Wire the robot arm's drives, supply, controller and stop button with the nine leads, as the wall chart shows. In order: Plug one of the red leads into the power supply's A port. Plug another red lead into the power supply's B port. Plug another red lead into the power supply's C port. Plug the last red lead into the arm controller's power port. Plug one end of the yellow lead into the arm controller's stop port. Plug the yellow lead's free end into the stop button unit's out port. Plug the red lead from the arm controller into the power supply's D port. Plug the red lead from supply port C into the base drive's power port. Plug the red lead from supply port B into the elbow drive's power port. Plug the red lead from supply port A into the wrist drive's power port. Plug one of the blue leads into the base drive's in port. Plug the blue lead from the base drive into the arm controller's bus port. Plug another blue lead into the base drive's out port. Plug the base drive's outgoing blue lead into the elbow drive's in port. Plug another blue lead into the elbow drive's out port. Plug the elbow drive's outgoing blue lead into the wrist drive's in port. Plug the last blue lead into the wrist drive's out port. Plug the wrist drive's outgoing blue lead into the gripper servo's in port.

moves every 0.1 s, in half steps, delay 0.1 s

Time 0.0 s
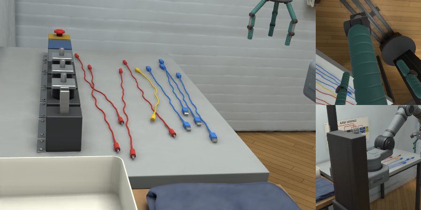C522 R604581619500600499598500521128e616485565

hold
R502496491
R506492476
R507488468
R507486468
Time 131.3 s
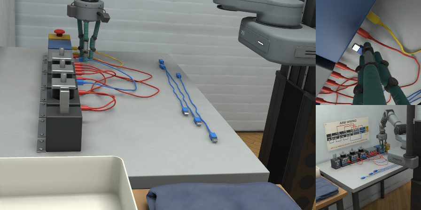C522 R448613623500600500502500600020e497507613

R488500499
R490500497
R490500497
R490500497
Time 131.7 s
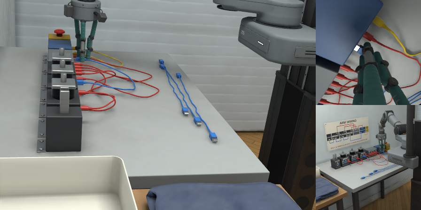C522 R446613622500600500502500600020e496509612

R488500499
R487500497
R485500496
R482500497
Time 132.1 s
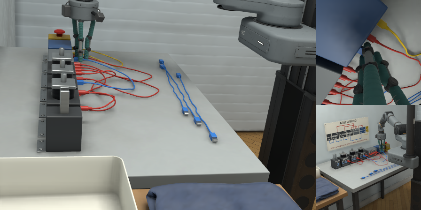C522 R444613622500600500502500600020e495512612

R482500497
R481500495
R476500494
R472500494
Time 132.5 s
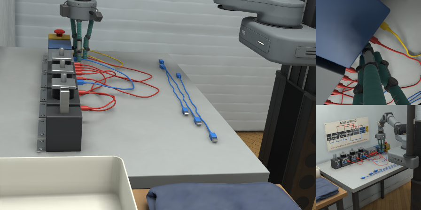C522 R443613622501600500502500600020e494514612

R474500495
R497502500500500503500
hold
hold
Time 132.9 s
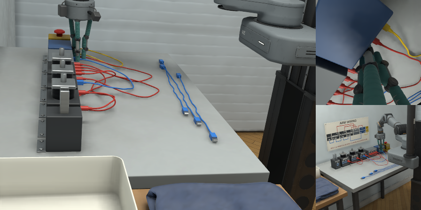C522 R442613622502600500502500600020e494515612

hold
hold
hold
R500500500500498503500
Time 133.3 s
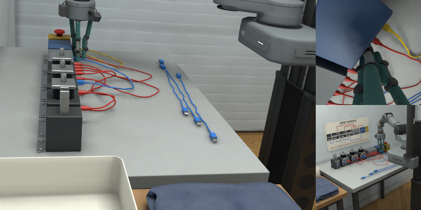C522 R442613622501600500502500600020e494514612

R502500501
hold
hold
hold
hold
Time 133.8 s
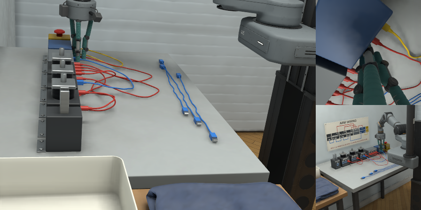C522 R442613622500600500502500600020e494513612

R503500500500500500510
R503496500500500500505
R507480501
R515464504
R528454506500504500500
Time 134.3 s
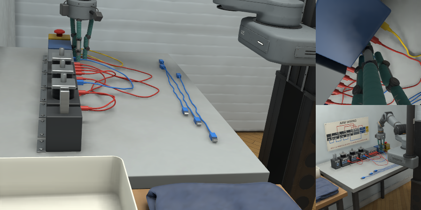C522 R443611622500600500502500600025e495511612

R543458510498510499500
R555472517498520499500
R566484526498530499500
R582492538500542497500
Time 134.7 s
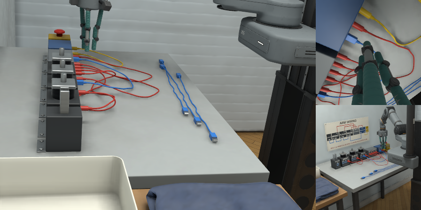C522 R451603624499600500510500599025e501498613

R598496546500550497500
R610498550498556499500
R614500553498560499500
R617502555500560497500
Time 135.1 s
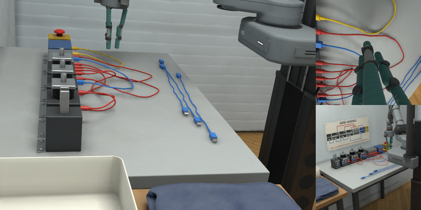C522 R472602634499600500545501589025e512486619

R618500554500560497500
R618500554500560497500
R615500554500558497500
R603500550500552497500
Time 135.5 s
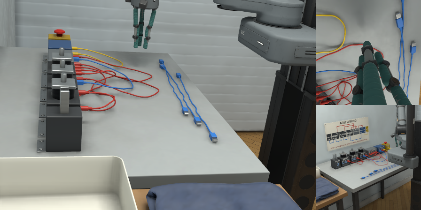C522 R498602646499600500581501559025e525478628

R589500542500546497500
R571502532500538497500
R552502525500528497500
R527500514501514498500
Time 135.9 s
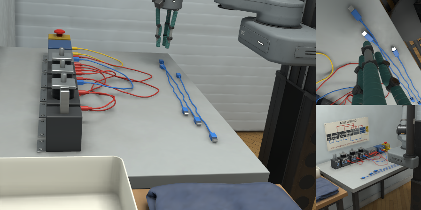C522 R518602655499600500596501527025e536475635

R509500505
hold
hold
R496520492500498497507
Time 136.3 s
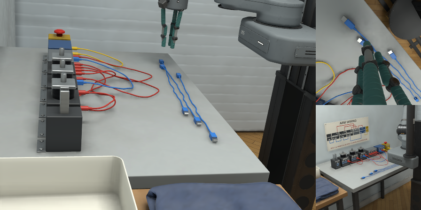C522 R521602657499600500598501520025e538475637

R493540482
R492554478
R493560482500498500500
R496554489
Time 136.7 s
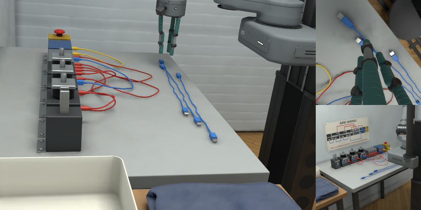C522 R520608655501600500598500521032e533480639

R498546496
R498534499
R501524498
R500514500
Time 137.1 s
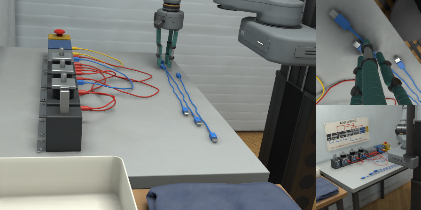C522 R520620653501600499598499522032e527488644

R498506499
hold
hold
hold
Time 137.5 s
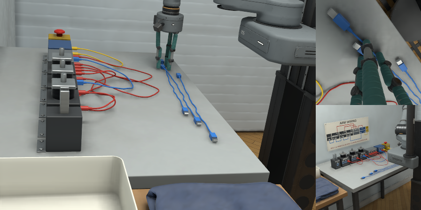C522 R520622652501600500598500522032e526490645

hold
R500502500500510500500
R501502498500518500500
R501500498500512500500
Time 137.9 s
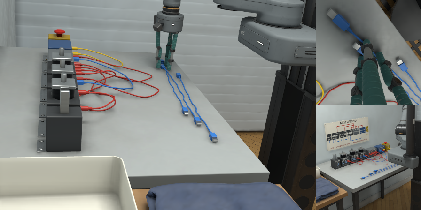C522 R520622652500600500598500519032e526490645

hold
hold
hold
R500500500500500500484
hold
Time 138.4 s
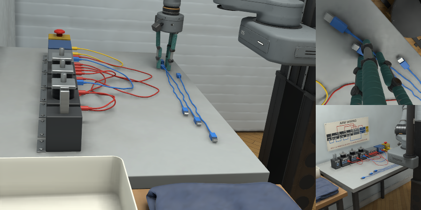C522 R520622652500600500599500514032e526490644

hold
hold
hold
hold
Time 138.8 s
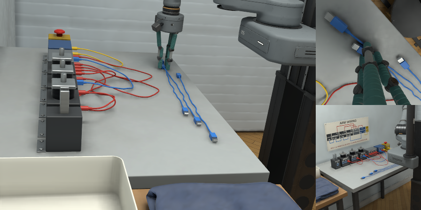C522 R520622652500600500599500514021e526490644

R500500500500500500495
hold
hold
hold
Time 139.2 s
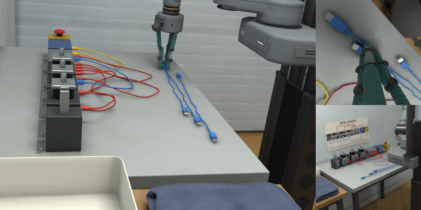C522 R520622652500600500599500514020e526490644

hold
R498480499
R496458495500496500500
R491442483500486500500
R483436467500476500500
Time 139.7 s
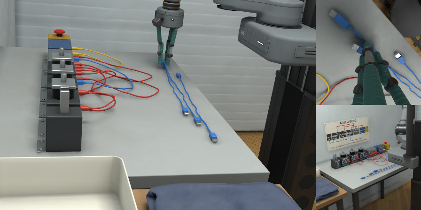C522 R519617652500600500599500515020e528486642

R468438440500466497500
R452448415500460497500
R441468396500458500500
R437490388500456500500
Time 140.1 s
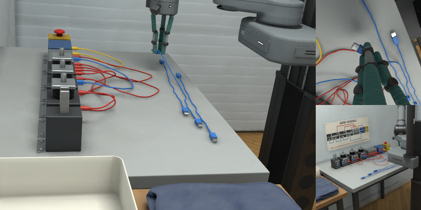C522 R511603637501600501591499541020e529476625

R439500387498456499500
R437500385497458500500
R436500387499458502500
R436500387499456502500
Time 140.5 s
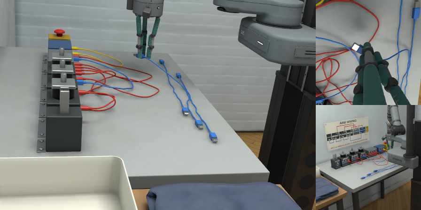C522 R499603615501600501575498566020e522475605

R437500388497456500500
R437500388497458500500
R436500387499458502500
R436500387499456502500
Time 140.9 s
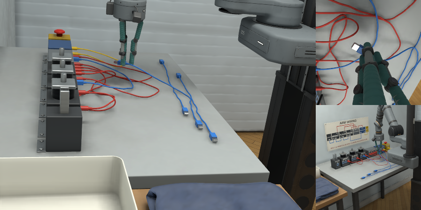C522 R483603587501600501546498589020e516479588

R437502388499458502500
R438506394498458503500
R443518410498462503500
R450534434499468502500
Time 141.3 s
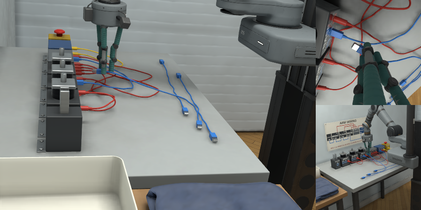C522 R471603565501600501518498598020e510486572

R463544463499478502500
R479542488499490502500
R489526501
R496508505499500502500
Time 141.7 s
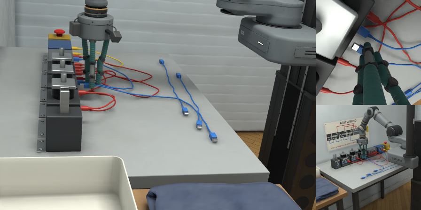C522 R463612556501600501501499600020e503496565

R500500503499500502500
hold
hold
R499500502
R494500501500502500500
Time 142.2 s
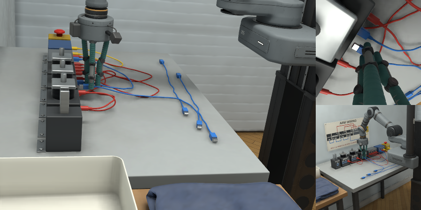C522 R463613556500600501501499600020e503496566

R493500499
R491500498500502500500
R491500498
R492500501
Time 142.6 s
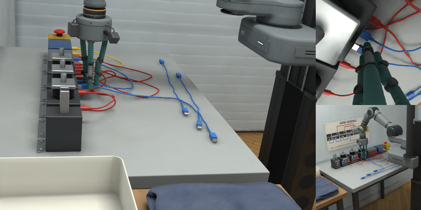C522 R462613556500600501502499600020e502497566

R493500502
R492500501
R487500500
R484500498
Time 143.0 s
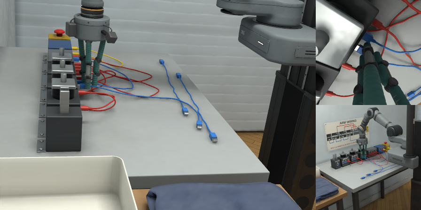C522 R461613556501600501503499600020e502498566

R486500499
R482500497499500502500
R482500497
R480500497
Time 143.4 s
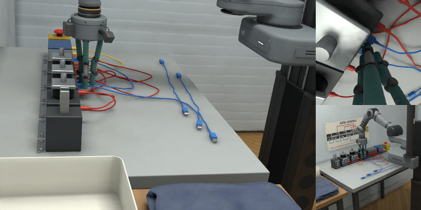C522 R459613556501600501503499600019e501500566

R478502496
R474502495
R471502495
R472502496
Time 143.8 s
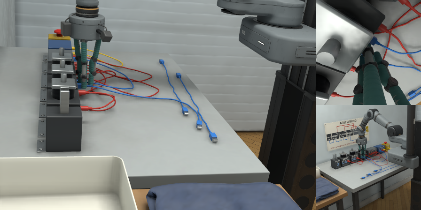C522 R458613556502600500503499600019e500502566

R497502500500500500500
R497502500499500504500
hold
hold
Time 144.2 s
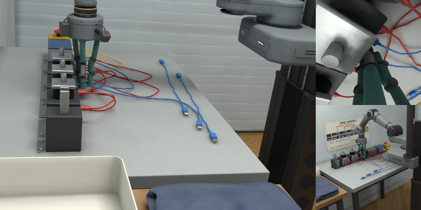C522 R457613555503600500503500600019e500501566

hold
hold
R499500502500498503500
R502500501
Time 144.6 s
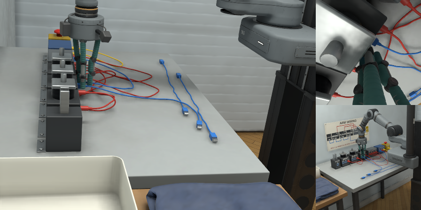C522 R457613555501600500503500600019e500501566

hold
hold
R502500501500500500510
R503496500500500500506
R507480501
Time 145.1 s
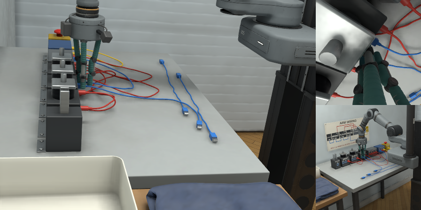C522 R457613555500600500502500600020e500500566

R513462503
R529454505502496501500
R546460506500490500500
R558472494500478500500
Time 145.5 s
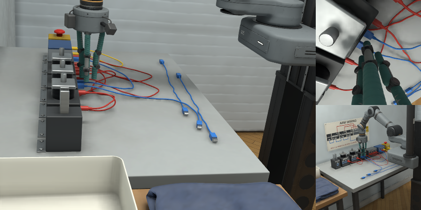C522 R461606556500600500501500600026e504493567

R568484482501468498500
R585494465501456498500
R603498456501446498500
R614500452501440498500
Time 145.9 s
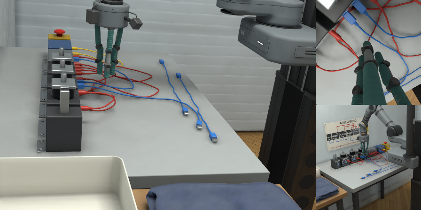C522 R473602554499600500482500598026e514483564

R619500448500438497500
R619500448500438497500
R620500446501436498500
R619500448501436498500
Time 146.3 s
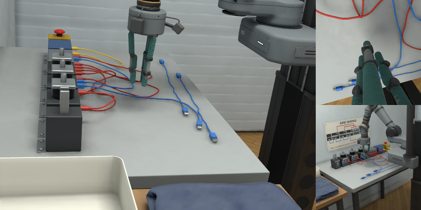C522 R502602541499600500435499576026e527476556

R619502448500438497500
R607502454500444497500
R590500459500452497500
R571500467500462497500e540498478
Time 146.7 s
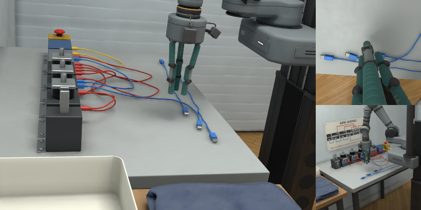C522 R527602530499600500408499538026e541472545

R554500476501472498500e529502492
R530500491501486498500
R510500497500496497500
hold
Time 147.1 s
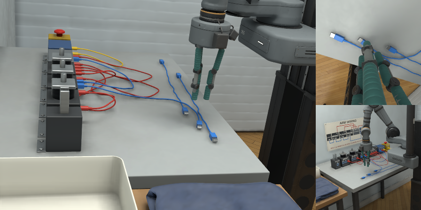C522 R539601525498600500401498517026e549471542

hold
hold
hold
R502520507500500500506
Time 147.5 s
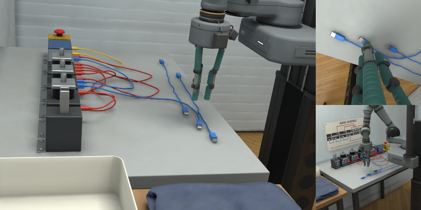C522 R539602525500600500401500517026e548472542

R508542516e482530481
R508556519501502498500e476544479
R507560518
R506554512
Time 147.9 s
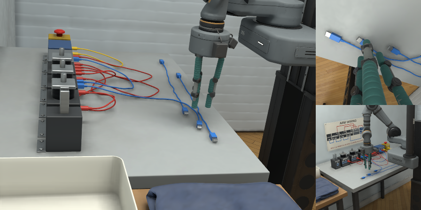C522 R540610528500600501401500517032e545478538

R505544504
R502534501
R500524500
R500514500
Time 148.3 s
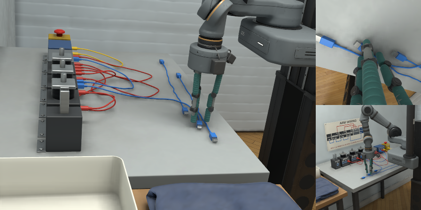C522 R541619529500600501402500517032e541487530

R503506500
R503502500
hold
hold
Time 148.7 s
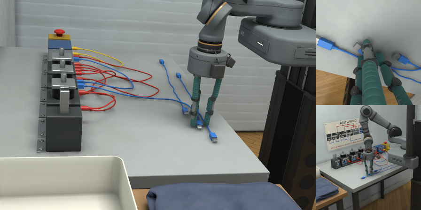C522 R541622529500600500402500517032e541489528

R500500500500500500484
hold
R500500503
hold
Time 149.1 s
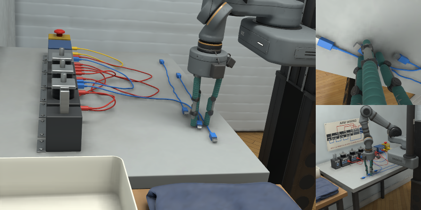C522 R542622529500600500402500517031e541489528

hold
hold
hold
hold
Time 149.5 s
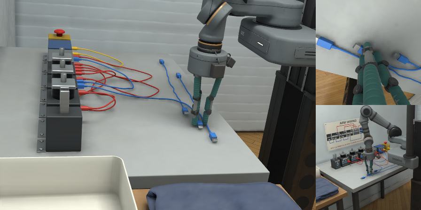C522 R542622529500600500402500517020e541489528

R498480499500502500500e509480527
R494460501500506500500e513462548
R485448503498516499500e507454559
R469446504500528500500e498454564
